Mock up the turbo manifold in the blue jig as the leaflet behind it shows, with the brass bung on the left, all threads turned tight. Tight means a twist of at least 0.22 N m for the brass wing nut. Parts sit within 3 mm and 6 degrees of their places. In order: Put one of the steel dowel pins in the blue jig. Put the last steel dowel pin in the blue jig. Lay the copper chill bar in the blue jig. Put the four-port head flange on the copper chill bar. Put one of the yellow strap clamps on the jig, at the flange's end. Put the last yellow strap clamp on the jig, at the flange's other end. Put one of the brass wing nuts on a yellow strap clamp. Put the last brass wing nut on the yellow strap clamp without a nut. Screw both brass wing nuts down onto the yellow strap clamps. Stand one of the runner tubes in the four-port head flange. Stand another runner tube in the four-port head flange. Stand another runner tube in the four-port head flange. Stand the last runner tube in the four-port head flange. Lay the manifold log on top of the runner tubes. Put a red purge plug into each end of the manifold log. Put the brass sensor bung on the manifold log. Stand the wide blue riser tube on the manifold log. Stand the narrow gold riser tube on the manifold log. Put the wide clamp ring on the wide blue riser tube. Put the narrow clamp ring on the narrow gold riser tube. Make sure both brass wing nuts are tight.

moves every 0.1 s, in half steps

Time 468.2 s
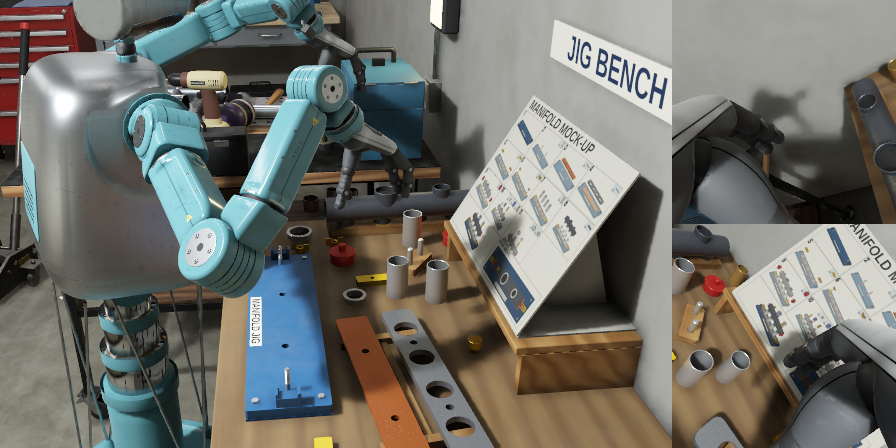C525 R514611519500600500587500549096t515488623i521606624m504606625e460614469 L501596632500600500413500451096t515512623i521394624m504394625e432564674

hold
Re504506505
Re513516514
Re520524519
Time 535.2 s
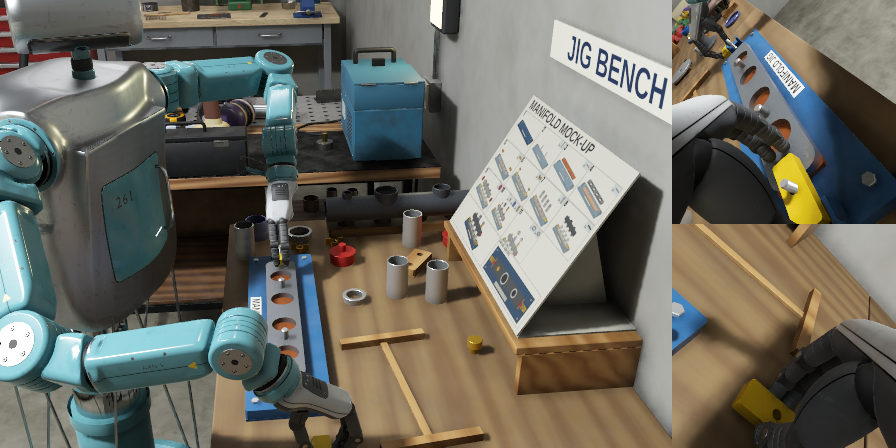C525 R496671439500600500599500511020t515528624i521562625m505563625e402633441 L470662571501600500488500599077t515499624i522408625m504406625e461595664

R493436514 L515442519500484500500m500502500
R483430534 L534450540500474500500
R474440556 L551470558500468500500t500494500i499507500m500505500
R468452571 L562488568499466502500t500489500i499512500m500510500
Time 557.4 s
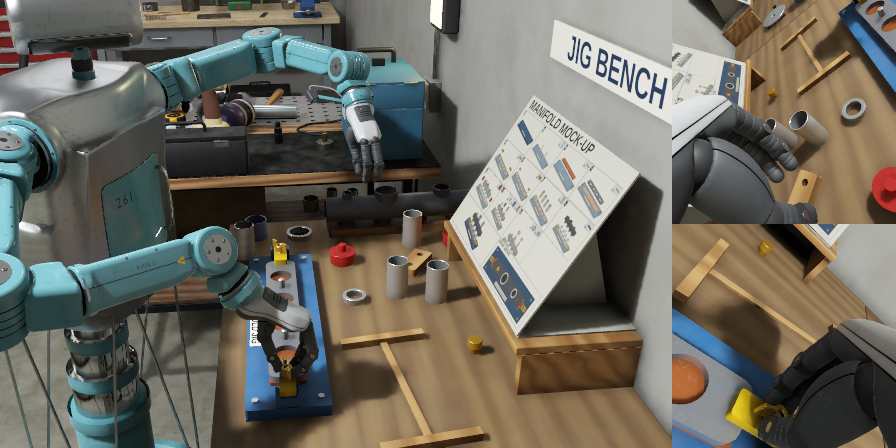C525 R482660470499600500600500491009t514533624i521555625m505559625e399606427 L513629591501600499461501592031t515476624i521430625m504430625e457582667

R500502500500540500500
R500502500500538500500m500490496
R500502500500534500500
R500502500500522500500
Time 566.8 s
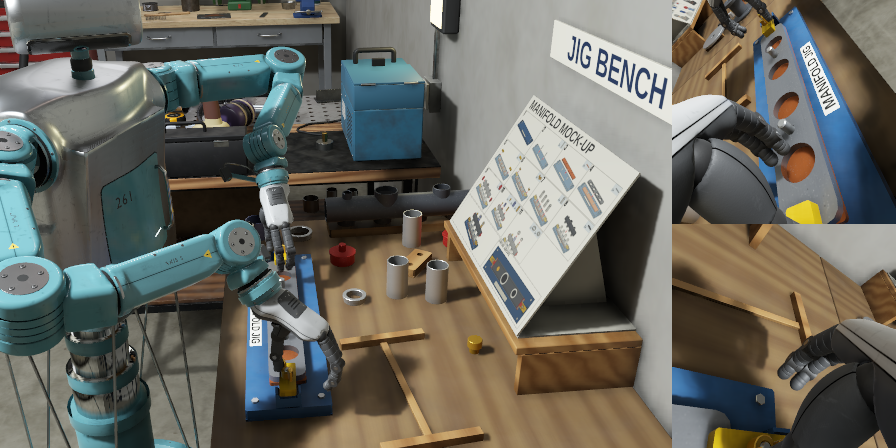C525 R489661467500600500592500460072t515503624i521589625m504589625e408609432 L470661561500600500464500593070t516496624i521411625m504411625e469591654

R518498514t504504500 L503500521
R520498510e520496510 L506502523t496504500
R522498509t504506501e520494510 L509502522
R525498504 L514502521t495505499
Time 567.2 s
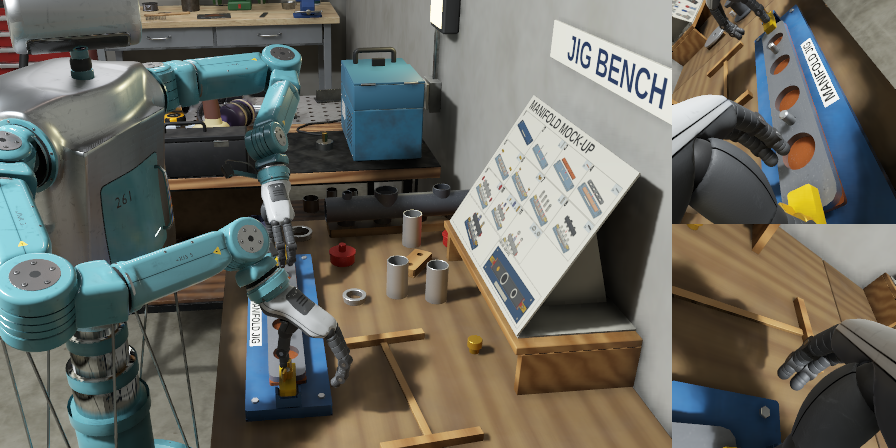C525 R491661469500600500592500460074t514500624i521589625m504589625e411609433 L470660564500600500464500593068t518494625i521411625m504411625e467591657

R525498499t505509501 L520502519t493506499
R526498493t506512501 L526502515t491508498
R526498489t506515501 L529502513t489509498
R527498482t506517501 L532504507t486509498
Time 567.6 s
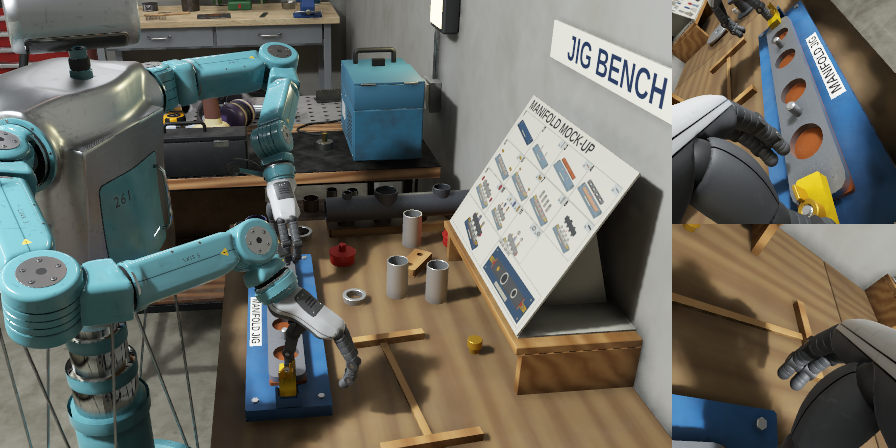C525 R494661468499600500592501460080t516494624i521589625m504589625e413609435 L473660566499600500463500593067t524493624i521411625m504411625e465590659

R526498480t504520501 L534504504t482509498
R524498479t503523501 L533502501t480508498
R524498479t500526500 L530502502t479506498
Rt498529500 Lt477504498
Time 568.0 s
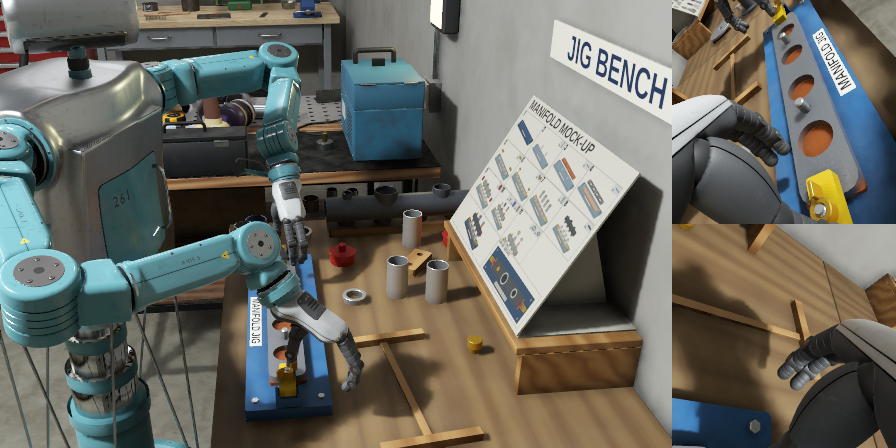C525 R495661466499600501592501461082t521492623i521589625m504589625e413609434 L476660566499600499462500593074t528500624i521411625m504411625e466590658

Rt496531499 Lt475502498
Rt495533499 L522502505t473501498
Rt494535498 Lt471500498
Rt493536497 Lt469498497
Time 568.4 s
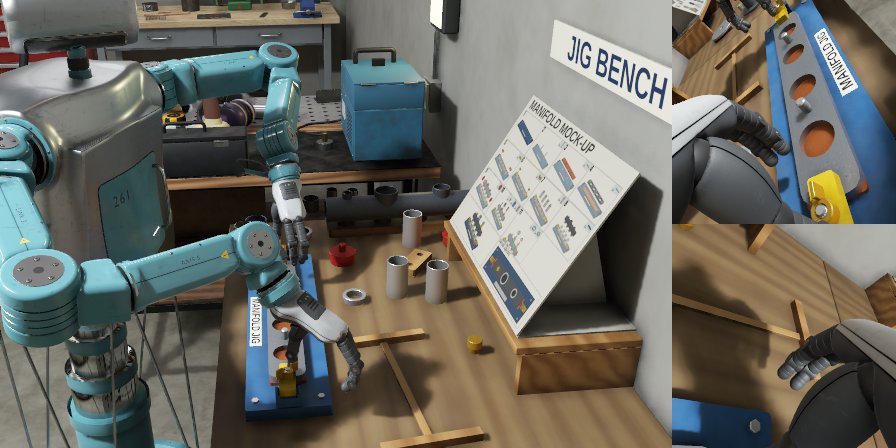C525 R495661466499600501592501461080t521494624i521589625m504589625e413609434 L476660566499600499462500592074t528500624i521411625m504411625e466590658

Rt493537496 L525502504t469496497
Rt493538496 L529502501t469495497
Rt492538495 L531502500t470495497
R526498480t492538495 L533502497t470493497
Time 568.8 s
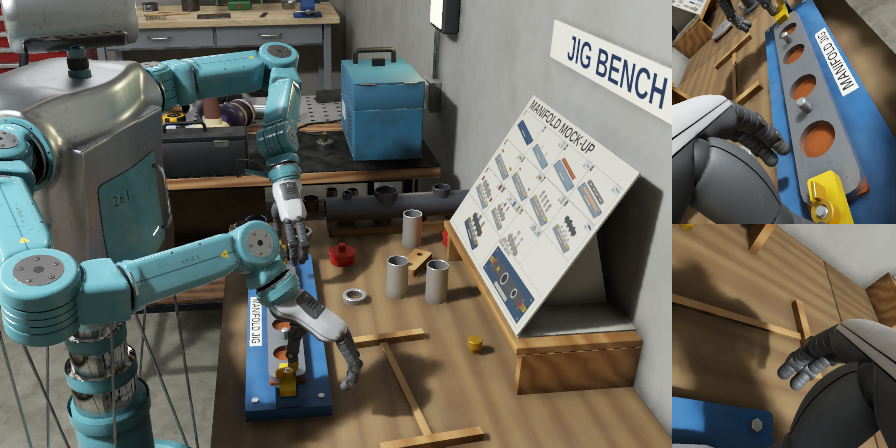C525 R495661467499600501592501461077t519497624i521589625m504589625e413609434 L476660565499600499461500592075t526501623i521411625m504411625e466590657

Rt492539495 L533502497t470491497
Lt470490497
Rt492540494 Lt470489497
Lt469488497
Rt491541494
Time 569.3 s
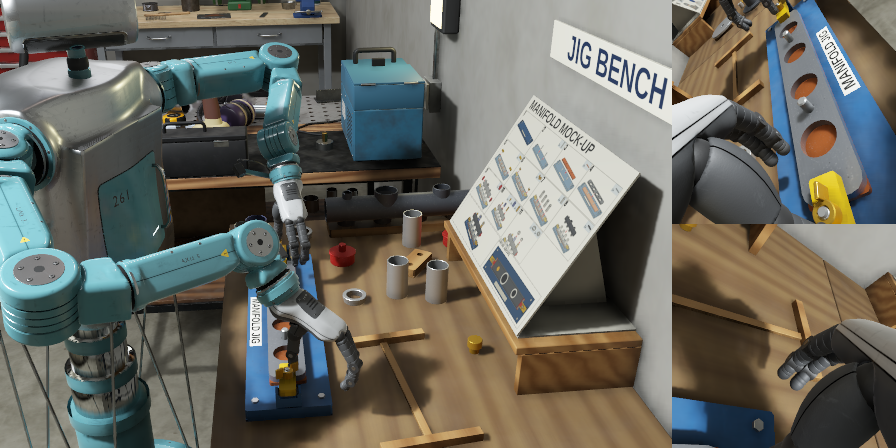C525 R495661467499600501592501460076t517498624i521589625m504589625e413609435 L476660565499600499461500592075t526501623i521411625m504411625e467590657

R523498480t491542493 L525500499t469487497
R510498498 L499500506t468486497
R496492516t492542493 L474492511t468486496
R498470513498496499500 L478466511t470487495e486476518
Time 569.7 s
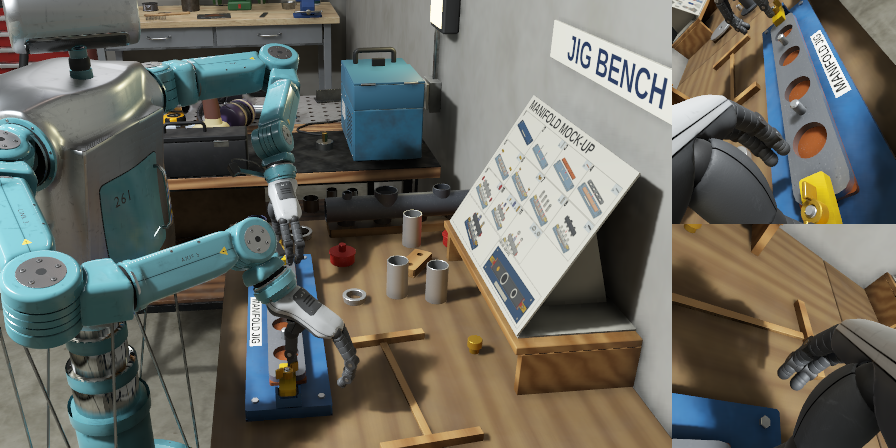C525 R493661470499600501591501459067t510507624i521589625m504589625e413610434 L473660566499600500462500592068t514493624i521411625m504411625e465591659

R502444505499490497500t498533494 L500438509e487454516
R493436505499482497500t499526495 L528424512501506498500t485493497
R473450518500472500500t501503500 L540434518502506501500t514498504i500504500m500503500
R455472535499466502500t505475505 L561454534t521502505i500506500m500505500
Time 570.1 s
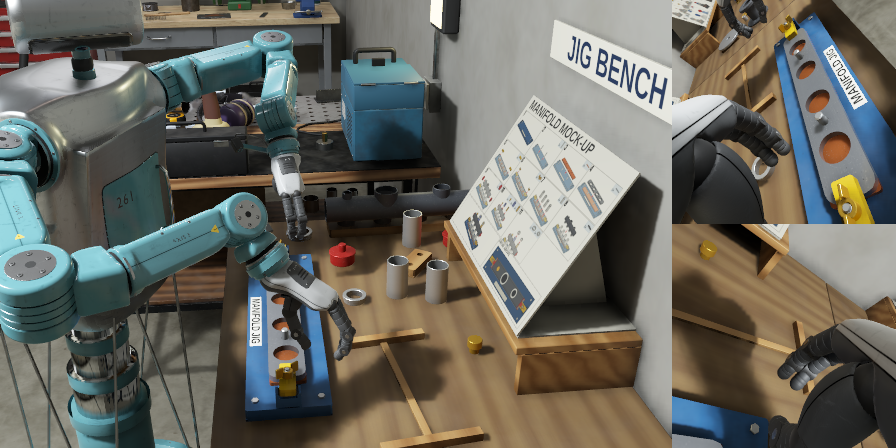C525 R491650472501600500596500471039t509536620i521589625m504589625e410605432 L477646569501600500464500593060t496486621i521411625m504411625e462582663

R447488543499466502500t505470505 L582476546499504502500t519502503i500506500m500505500
R448500541500468500500t504478502e473490486 L593492552500504500500t509501501i500501500m500501500
R455502535502472501500t502489500 L595498551500504500500t504495500i500503500m500501500
R471500521502482501500 L594500550500504500500t501501500i500502500m500502500
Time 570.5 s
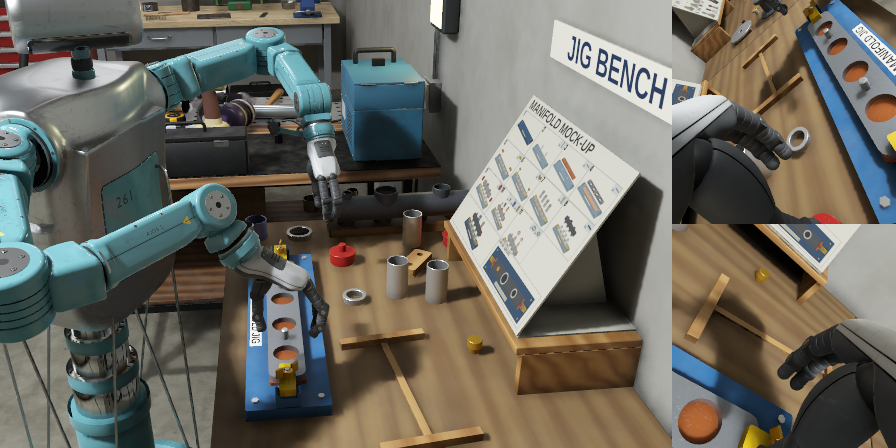C525 R480648481501600500600499494068t514506624i521589625m504589625e405603429 L495643579500600500467500594056t514487624i521416625m504415625e458582667

R489500508 L595500551500504500500t501497500i500504500
R499500502 L595500551501504498500t500503500i500501500m500502500
L594498550501504498500
L594498550i500499500e525502472
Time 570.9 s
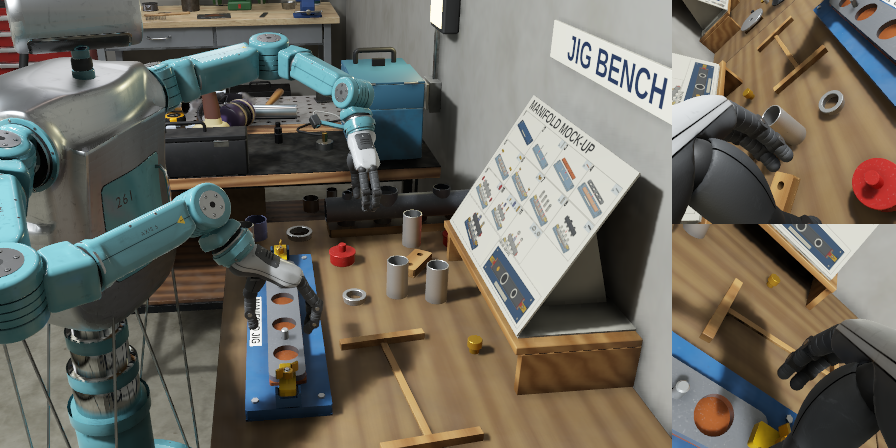C525 R478648482500600500600500497070t515505624i521589625m504589625e404603428 L515643590500600499469500595054t515487624i521419625m504418625e461585664

L595498551501502498500
L595500551501504498500
L592506549
L569526537
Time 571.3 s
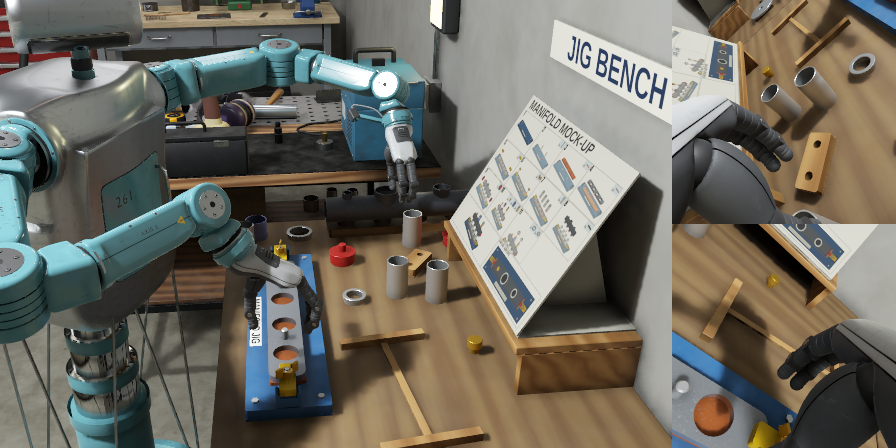C525 R478648482500600500600500497070t515505624i521589625m504589625e404603428 L535643600499600499472501596055t515488624i521418625m504418625e468587655

L542542524503500499500
L519532512
L505512503501500498500
hold
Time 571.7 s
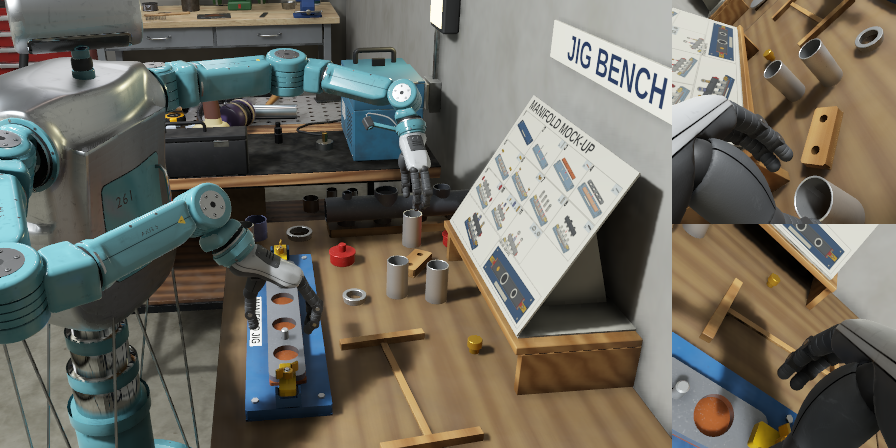C525 R479648482500600500600500497070t515505624i521589625m504589625e404603428 L540649603500600500472500596055t515488624i521418625m504418625e471591651

L499500502
hold
hold
L500516500
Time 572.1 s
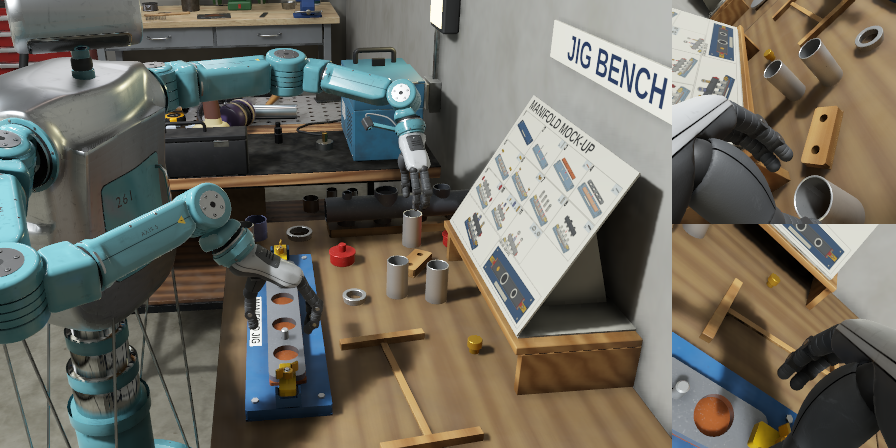C525 R479648482500600500600500497070t515505624i521589625m504589625e404603428 L540649604500600500472500596055t515488624i521418625m504418625e470591651

L500532500
L500538500
L500536500t500497500i500503500m500503500
L500534500i500502500m500501500
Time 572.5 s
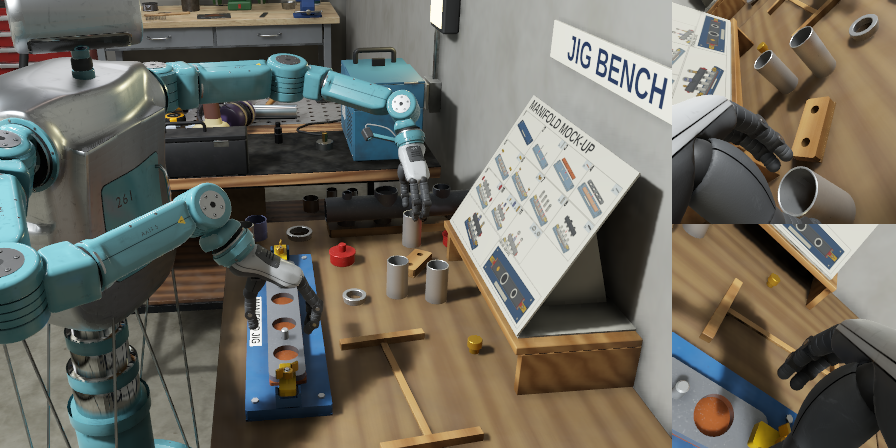C525 R479648482500600500600500497070t515505624i521589625m504589625e404603428 L540656604500600500472500596054t515488624i521419625m504418625e471594651

L500528500t501491500i500505500m500503500
L500516500t500499500i500501500m500501500
Lt501493500i500505500m500504500e501494498
Lt500502500i501500500m500502500
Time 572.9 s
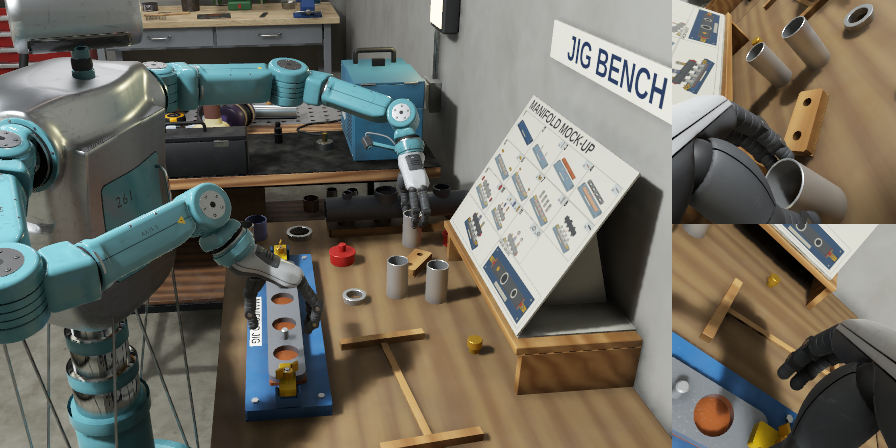C525 R479648482500600500600500497070t515505624i521589625m504589625e404603428 L540660604500600500472500596046t515482624i521423625m504421625e471596650

Lt500499500i500502500m500502500
Lt500497500i500505500m500505500
Lt500496500i500505500
Lt500496500i500504500m500505500
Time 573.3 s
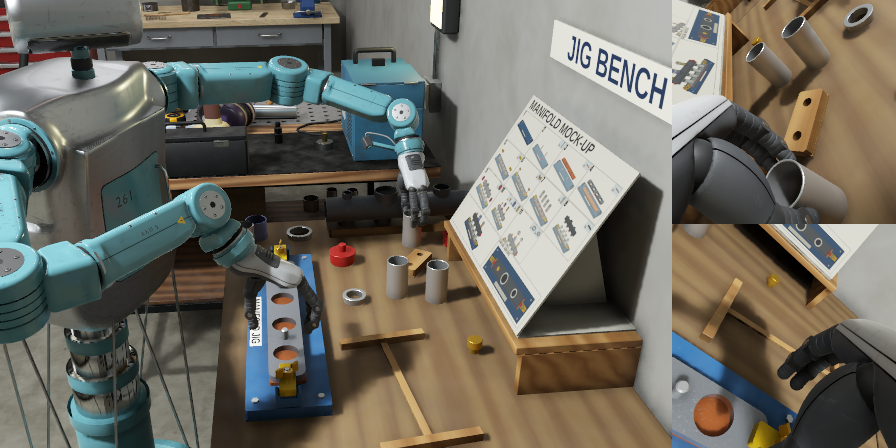C525 R479648482500600500600500497070t515505624i521589625m504589625e404603428 L540660604500600500472500596038t515480624i521427625m504426625e471595650

Lt500501500i500498500m500505500
Lt500498500i500502500m500501500
Lt500490498i500506499m500502499
Lt501486497i500509498m500503498
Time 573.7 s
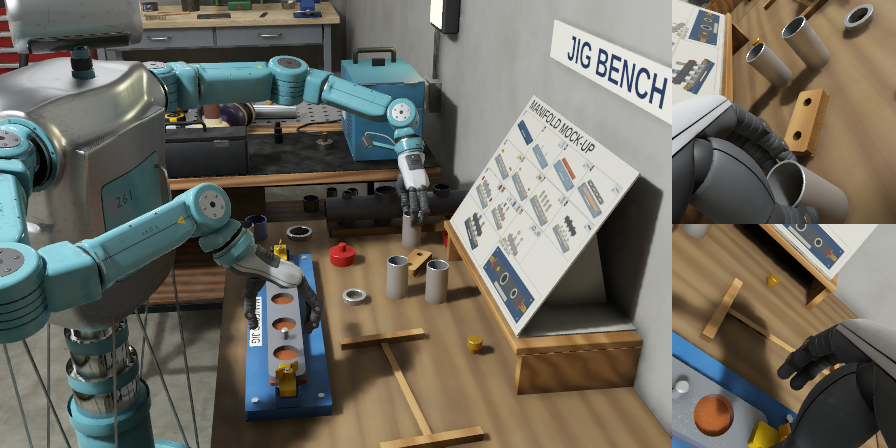C525 R478648482500600500600500497070t515505624i521589625m504589625e404603428 L540660604500600500472500596036t515479624i521428625m504428625e471595650

Lt500489498i500506499m500503499
Lt501489498i499507499m500504499
hold
Lt501488498i500509499m500505499
Lt501487498i500509498
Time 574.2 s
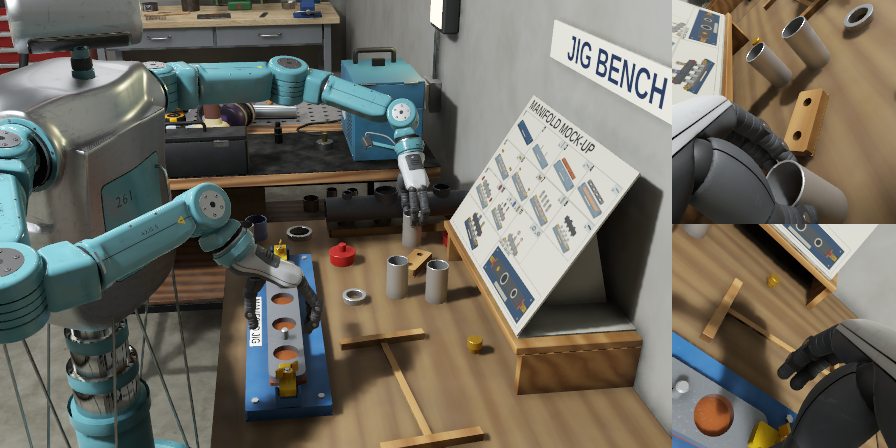C525 R479648482500600500600500497070t515505624i521589625m504589625e404603428 L540660604500600500472500596035t515478624i521429625m504428625e471595650

hold
L498482499
L496450495
L486428484t501485497i499509498m500505499
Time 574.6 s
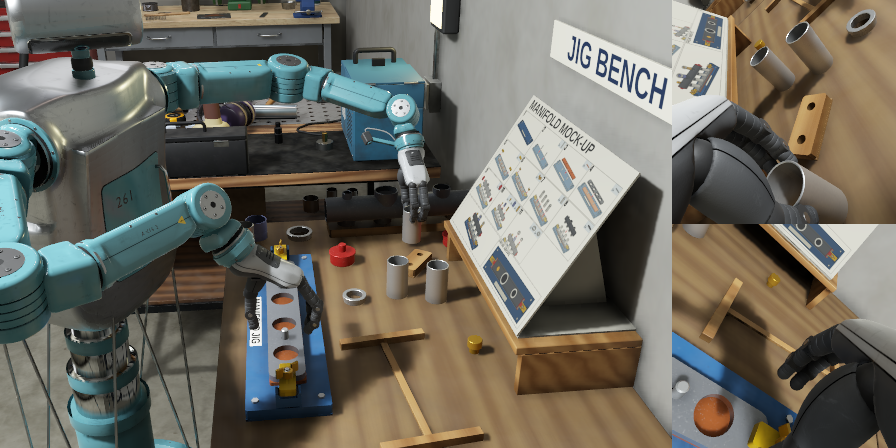C525 R479648482500600500600500497070t515505624i521589625m504589625e404603428 L540655603500600500472500596035t515478624i521429625m504428625e471593651

L471428469
L455444452t501483496i499510498m500506498
L441466436t502481495i500511497e485468521
L431484424e492474512
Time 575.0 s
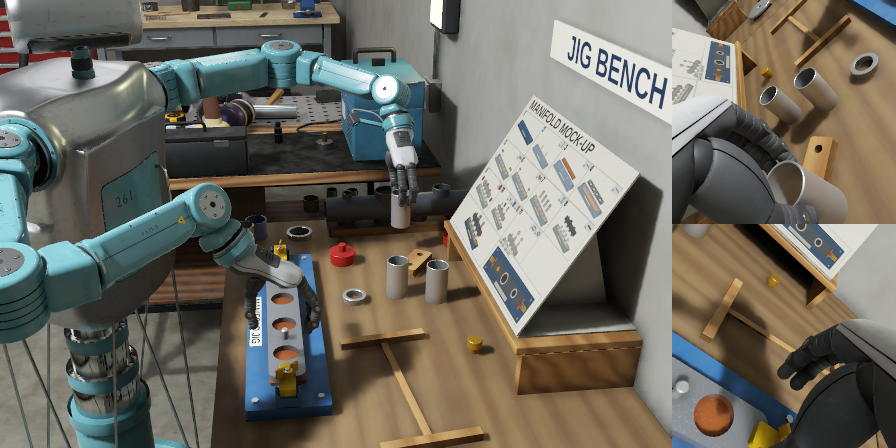C525 R479648482500600500600500497070t515505624i521589625m504589625e404603428 L531644594500600500472500596034t515478624i521429625m504429625e467586656

L428494421e495478504
L426496420
L426496420
L427496418
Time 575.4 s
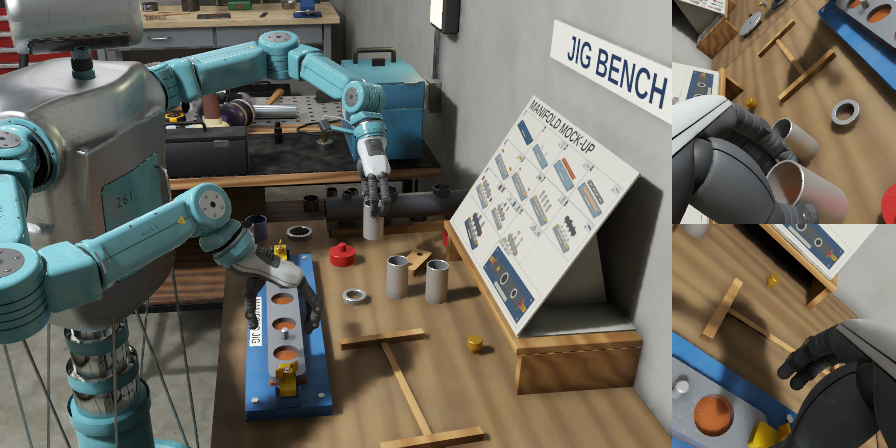C525 R479648482500600500600500497070t515505624i521589625m504589625e404603428 L516643577501600500472500596034t516477624i522429625m504428625e467582656

L427498418e515476471
L426498420e515468465
L426496420
L426496420
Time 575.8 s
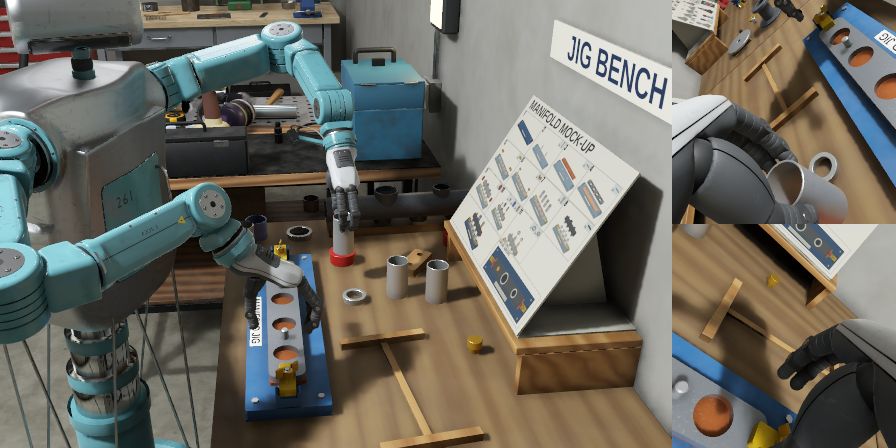C525 R479648482500600500600500497070t515505624i521589625m504589625e404603428 L500642560501600500472500596034t516477624i522429625m504428625e470576648

L426498420
L428496421
L428496421e519478427
L429502423
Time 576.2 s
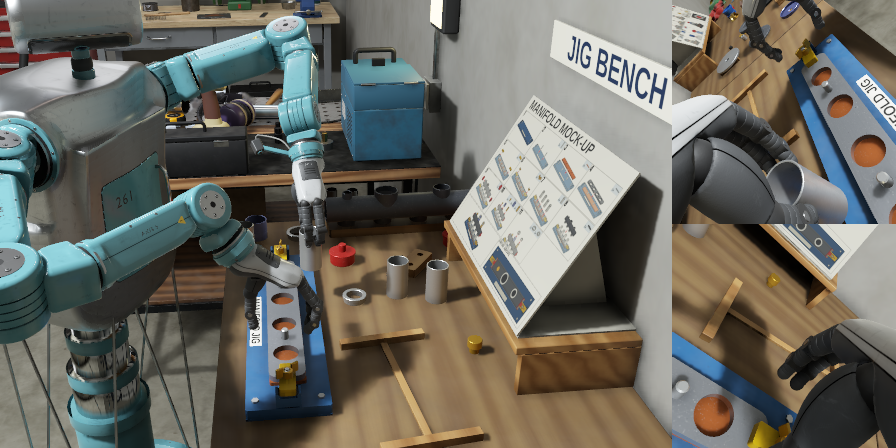C525 R479648482500600500600500497070t515505624i521589625m504589625e404603428 L485642543500600500472500596034t516477624i522429625m504428625e475571635

L432514427
L448528444
L474540471
L493536492
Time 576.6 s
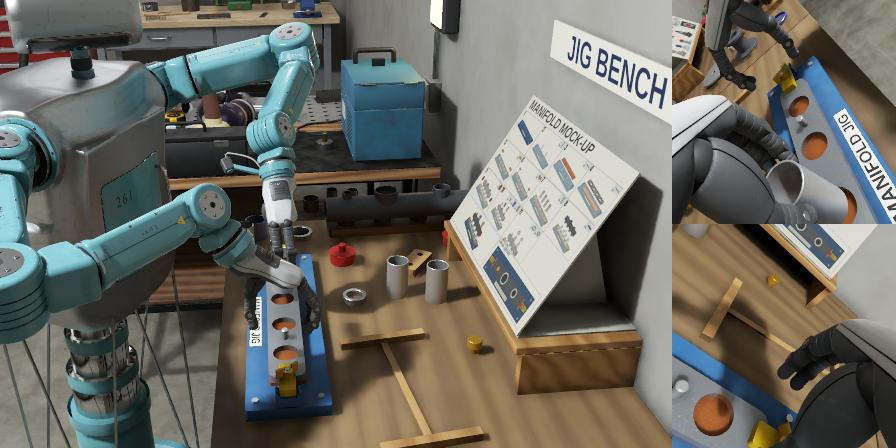C525 R478648482500600500600500497070t515505624i521589625m504589625e404603428 L474647531500600500472500596034t516477624i522429625m504428625e478574622

L500518500t501483496m501507498
L500504500
hold
hold
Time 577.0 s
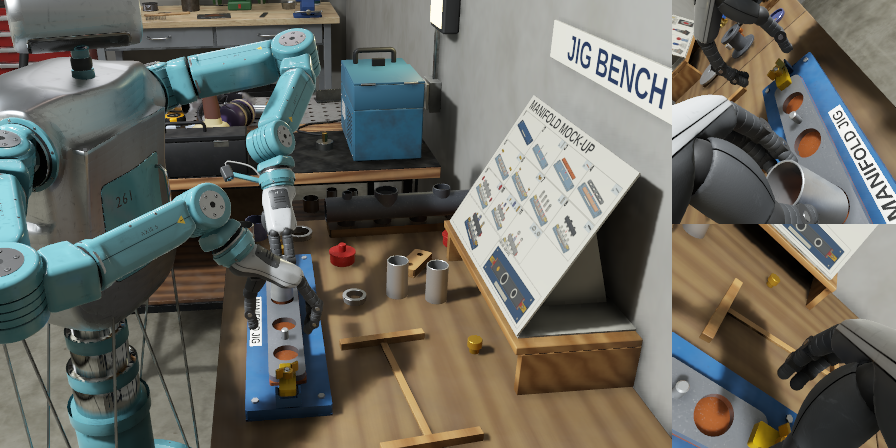C525 R478648482500600500600500497070t515505624i521589625m504589625e404603428 L474650531500600500472500596034t516478624i522429625m504428625e479576622

L501500498501500498500
L499502497
L499504497
L500506500
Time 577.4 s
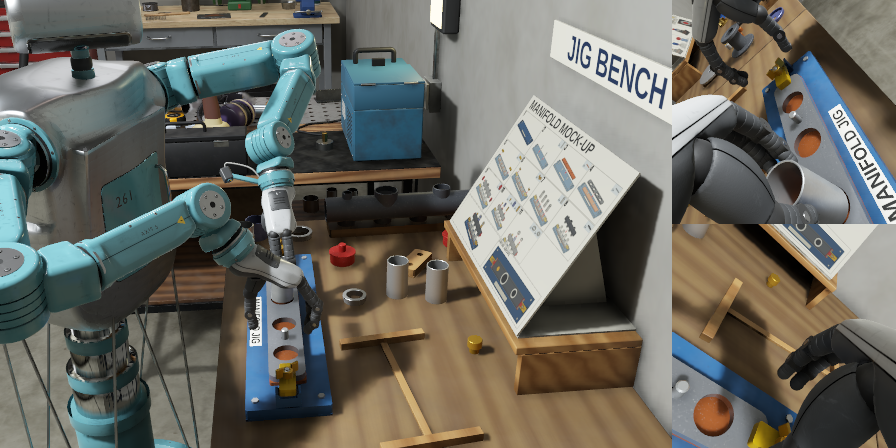C525 R478648482500600500600500497070t515505624i521589625m504589625e404603428 L474650531501600500472500596034t516478624i522429625m504428625e479576621

L500508500
L500508500
L500506500
L500506500
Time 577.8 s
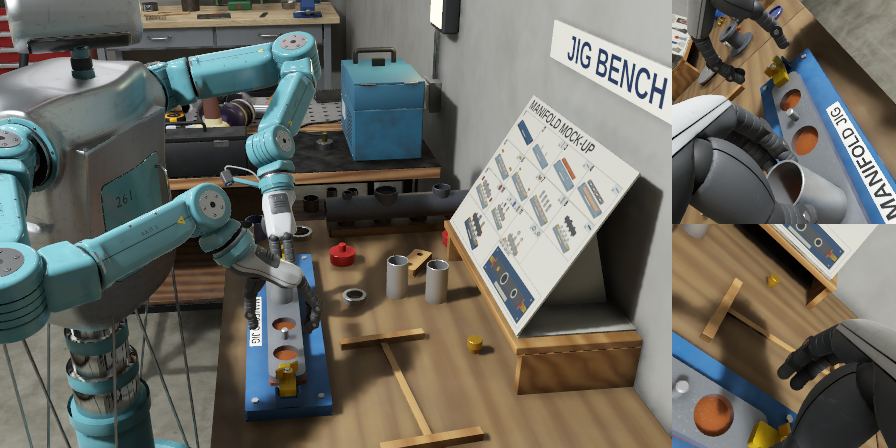C525 R479648482500600500600500497070t515505624i521589625m504589625e404603428 L474652531501600500472500596034t516478624i522429625m504428625e479578621

L500508500
L500508500
hold
hold
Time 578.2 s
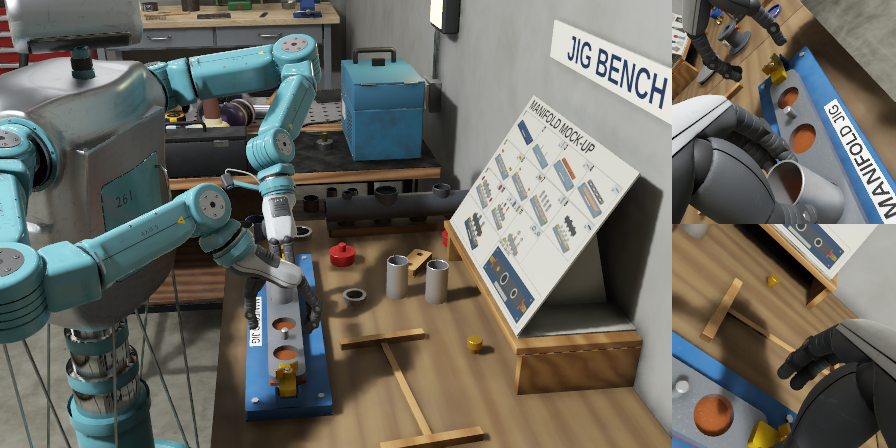C525 R478648482500600500600500497070t515505624i521589625m504589625e404603428 L474653531501600500472500596034t516478624i522429625m504428625e479579621

L500500500
hold
hold
hold
Lt500491498i499506499m500503499
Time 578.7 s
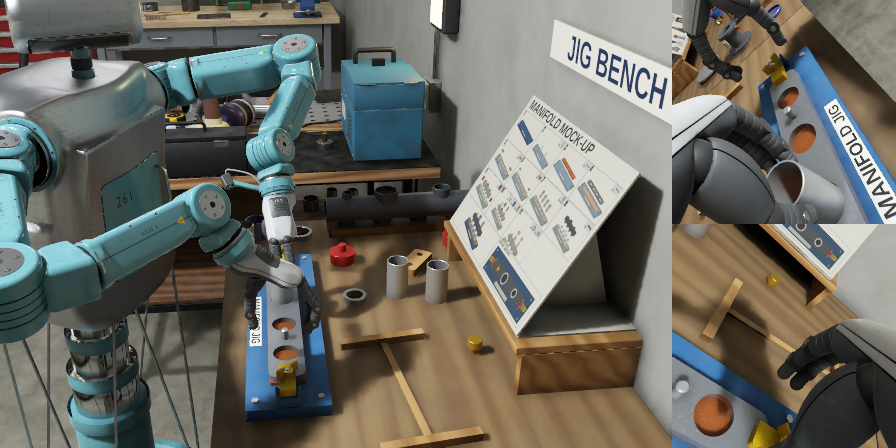C525 R478648482500600500600500497070t515505624i521589625m504589625e404603428 L474653531501600500472500596034t516478624i522429625m504428625e479579621

Lt500501500i500501500m500501500
Li500499500m500499500
L500502500t500501500i500498500m500498500
Lt500501500i500498500m500497500e500494500
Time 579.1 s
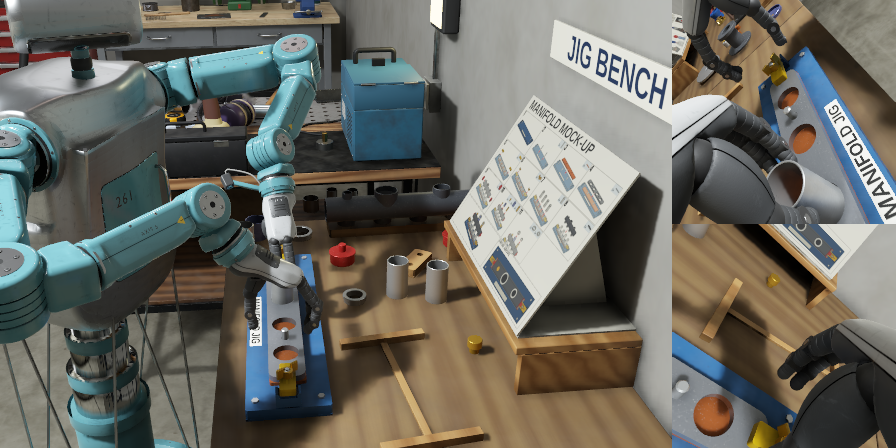C525 R478648482500600500600500497070t515505624i521589625m504589625e404603428 L474653531501600500472500596038t516480624i522427625m504427625e479579621

Lt500502500i500497500m500497500
Lt500507500i500494500m500494500
Lt500506500
Lt500504500
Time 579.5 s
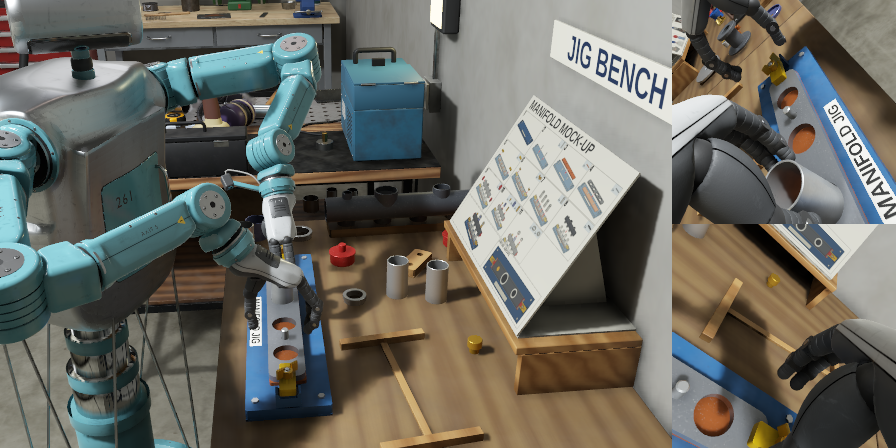C525 R478648482500600500600500497070t515505624i521589625m504589625e404603428 L474653531501600500472500596049t515485624i522422625m504421626e479578621

hold
L500482500501500498500
L500452500
R496492516500492500500t501506500i500494500m500495500 L513430502500500496500t500502500i500497500m500498500
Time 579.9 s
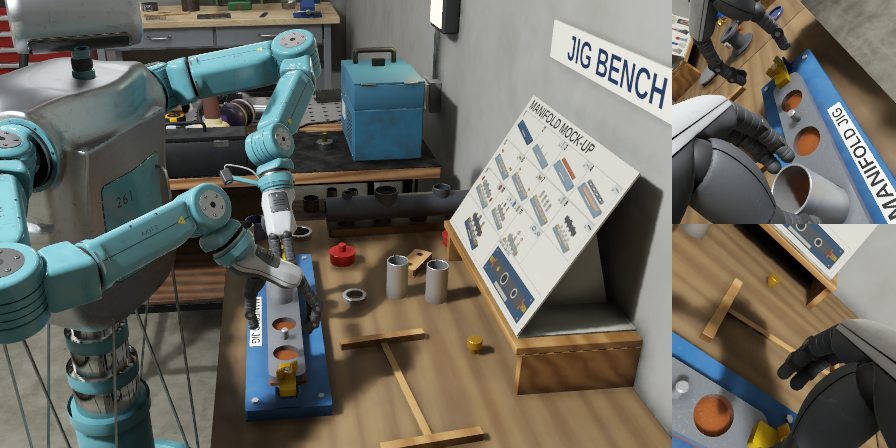C525 R479648482500600500600500497070t515505624i521589625m504589625e404603428 L474649531502600501472500596051t515486624i522421625m504420626e479575621

R488478541500480500500 L531428505501500494500
R483468563500470500500t500506500i500494500m500495500 L557446511503500490500e486456515
R482468576500466500500t500504500m500499500 L584470516503500490500
R479474581500464500500t501515499i500491500m500495500 L600488519504500488500
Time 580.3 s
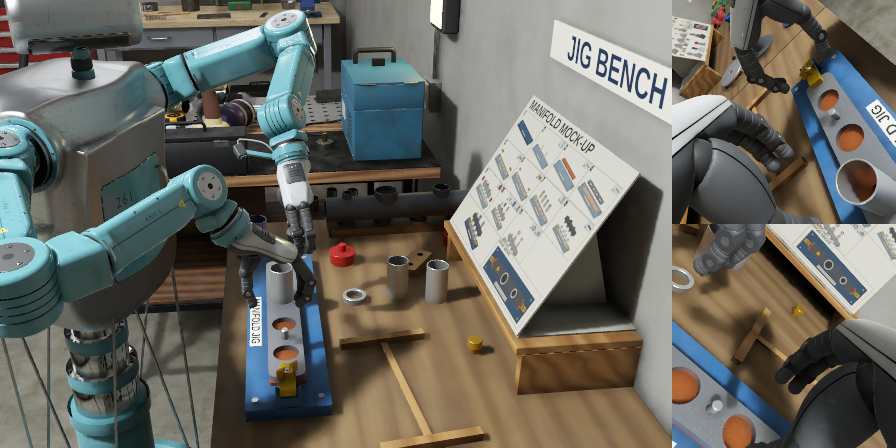C525 R475643494500600500599500516057t515511624i521582625m504584625e408602430 L486637533508600502472501596055t515488624i522418625m504418625e476567624

R478478583500462500500t500502500i500498500m500499500 L605498520504500488500
R478486583500462500500t500497500i500501500m500498500 L605500520504500488500
R477492585500462500500i500504500 L605500520504500488500e504516500
R476496587500464500500 L604502521504500488500e505516494
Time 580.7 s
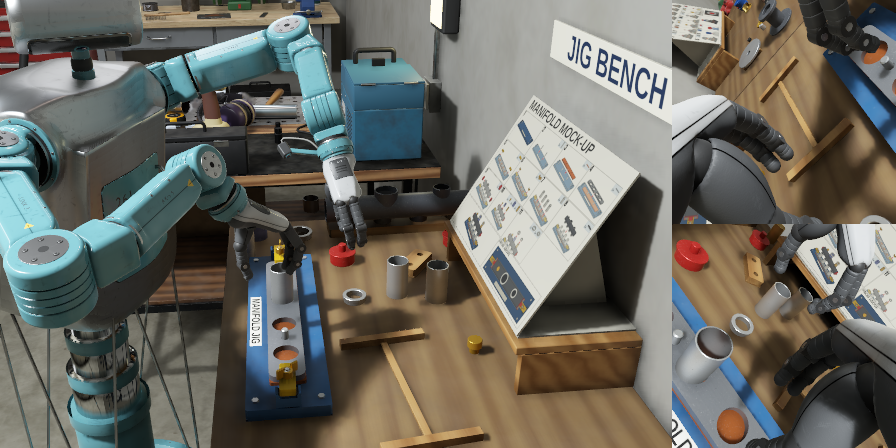C525 R471640511501600500591500542053t515513624i521581625m504582625e417602435 L508637537516599505472500596055t515488624i522418625m504418625e477570626

R476498587502464501500 L604500521505500487500e506522492
R477500585502462501500e547498540 L604500521505500487500e507526486
R479500586500462500500 L603500519503500486500e510530480
R477500585500464500500 L599512517503500486500e508532475
